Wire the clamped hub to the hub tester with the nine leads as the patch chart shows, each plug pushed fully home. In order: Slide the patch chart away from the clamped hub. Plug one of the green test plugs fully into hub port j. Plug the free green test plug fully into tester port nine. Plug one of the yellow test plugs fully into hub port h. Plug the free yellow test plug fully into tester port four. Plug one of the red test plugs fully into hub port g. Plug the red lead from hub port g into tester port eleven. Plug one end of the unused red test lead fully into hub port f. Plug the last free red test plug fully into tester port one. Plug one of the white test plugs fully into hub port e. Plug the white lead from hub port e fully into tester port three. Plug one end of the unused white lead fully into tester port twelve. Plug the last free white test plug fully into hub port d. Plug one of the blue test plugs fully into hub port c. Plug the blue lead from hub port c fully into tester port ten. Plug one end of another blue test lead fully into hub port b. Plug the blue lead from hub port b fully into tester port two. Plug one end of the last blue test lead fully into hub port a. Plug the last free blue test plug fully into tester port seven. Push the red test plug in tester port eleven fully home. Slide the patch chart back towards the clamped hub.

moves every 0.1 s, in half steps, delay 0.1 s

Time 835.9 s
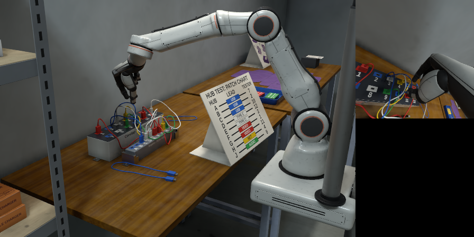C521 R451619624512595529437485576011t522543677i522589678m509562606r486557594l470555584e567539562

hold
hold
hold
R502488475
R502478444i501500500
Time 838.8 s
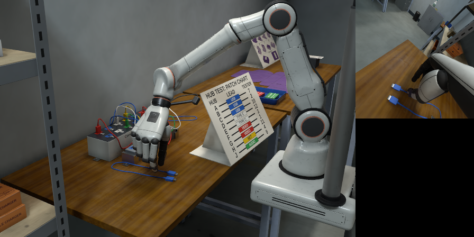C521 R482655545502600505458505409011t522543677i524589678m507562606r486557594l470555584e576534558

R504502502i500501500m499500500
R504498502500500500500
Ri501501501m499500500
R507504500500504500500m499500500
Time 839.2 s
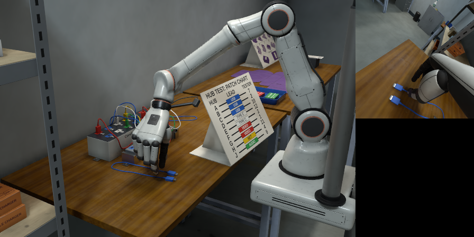C521 R483656545502600505458505409011t522543677i524589678m506562606r486557594l470555584e576534558

R518514498500514500500i501501500
R526520495500520500500i501500500m499500500
R530522495500524500500
R526520495499520503500i501501500m499499500
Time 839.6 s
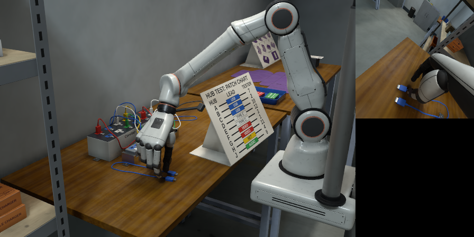C521 R487660544503600504446505416012t522543677i526589678m506562606r486557594l470555584e580533557

R515518497
R506512501m499500499
Rm499500499
R501500502
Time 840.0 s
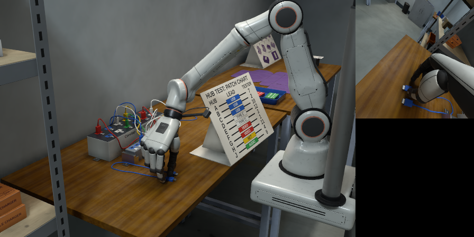C521 R489663543502600504443505418011t522543677i527589678m505562606r486557594l470555584e581532557

Ri500501500m499500500
Rt499500500i501501500
Rm498500500
R503502505
R504502509
R504502509i501501500m499499500
R504502509m498499500
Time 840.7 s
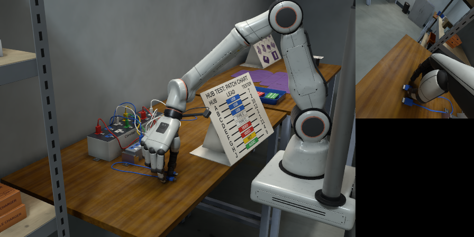C521 R489663544502600504443505418011t522544677i529589678m503562606r486557594l470555584e581532557

R504502509
R503502508t499499500
Ri501501500m498500500
hold
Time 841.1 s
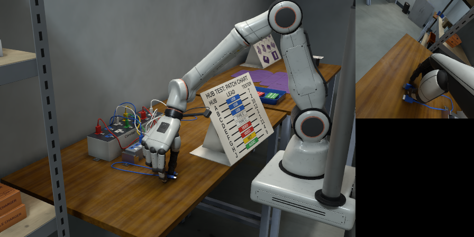C521 R490663546502600504443504418011t521543677i530589678m502562606r486557594l470555584e581532558

hold
hold
hold
R503500501
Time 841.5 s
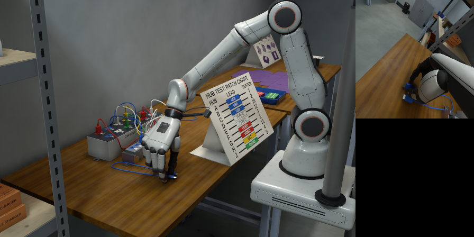C521 R489663546502600504443504418012t521543677i531590678m501562606r486558594l470555584e581532558

hold
Rr499500500
R503500501t500501499
hold
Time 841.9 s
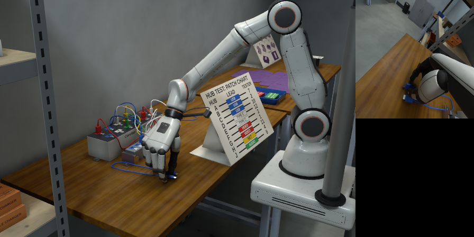C521 R490664546502600504443504418012t521543677i531590678m501562606r485558594l470555584e581532558

hold
hold
Ri500499500m501500500
Ri504496500m502500500
Ri503496500m503500500
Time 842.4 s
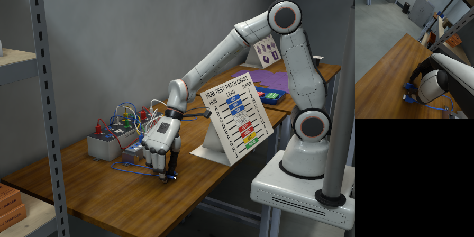C521 R490664546502600504443504418011t521543676i532590678m501562606r485557594l470555584e581532558

Ri501497500m503500500
Rt500500501i500497500r501500500
Ri500496500m502500500
Ri499496499
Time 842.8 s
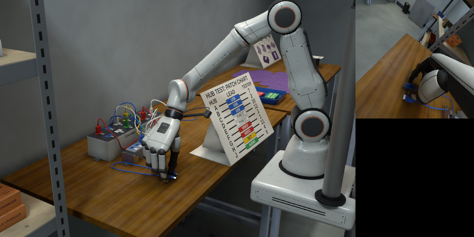C521 R490664546502600504443504418009t521543676i534585678m505561606r485557594l470555584e581532558

Ri499495499m502500500
Ri499495499
Ri499495499
Ri499495498
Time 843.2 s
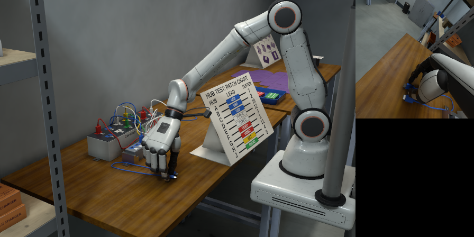C521 R490664546502600504443505418006t520543677i533579677m507561606r486557594l470555584e581532558

Ri498494498
Rm501500500
R501500502503500498500i498496499
R502502503505500497500i498496499
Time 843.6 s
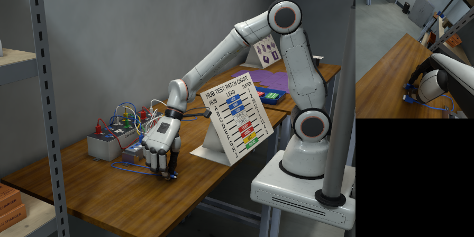C521 R490664546502600504443505418004t520542677i531573675m508561606r486557594l470555584e581532558

R502504503505500497500
R502504503505500497500i499496499
Ri499496499
R504502502502500499500
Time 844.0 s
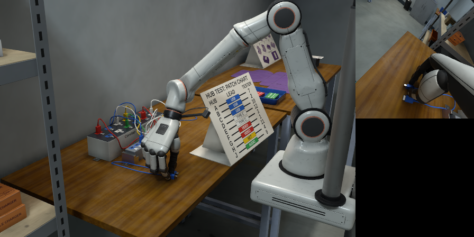C521 R490665547505600508443510418002t520542677i530570674m508561606r486557594l470555584e580533557

R505504504i499498499
Ri500503500
hold
Ri501503501
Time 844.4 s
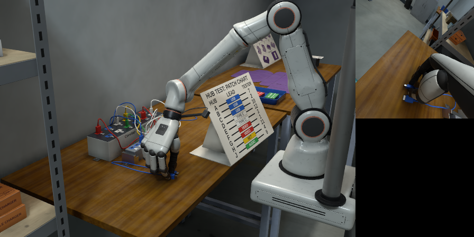C521 R490665547506599509443510418002t520543677i529571674m508561606r486557594l470555584e580533557

Ri501501500
Ri501499500
Rt501503500i498504502m501500500
Ri493507504
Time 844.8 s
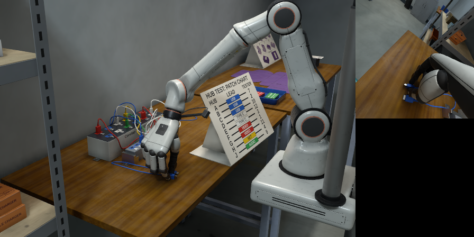C521 R490665547506599509443511418002t521543677i530572675m508561606r486557594l470555584e580533557

R503502501i493511503
R501500502500500500500t501508498i496505501m500500498r500500498l500500499
R501500502t501514496i499498498m500499495r500500496l501500496
R501490502t501515496i501491497r500500496
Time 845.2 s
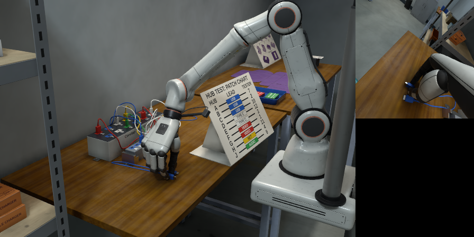C521 R490664547506599509443511418000t521547676i524575676m509561605r486557593l470555584e580533557

R501480502t501512497i502490496m500500495r500500496l501501496
R501482502t501511497i502489496m500500495r500500496l501501496
Rt500511497i502489496r500500496
R503498501m500500496r500501496l500501497
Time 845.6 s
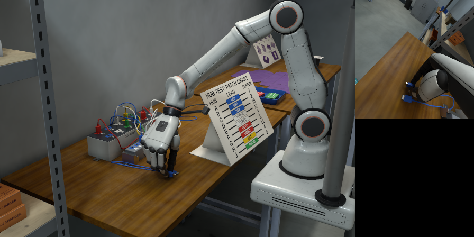C521 R490662547506599509443511418000t520549676i524575676m509561598r486557588l470557578e582532557

Rm500500496r500501496l500501497
hold
R503496501t501513496i502489495m500500496r500501496l500501497
R501480502t501514496i502488495m500501496
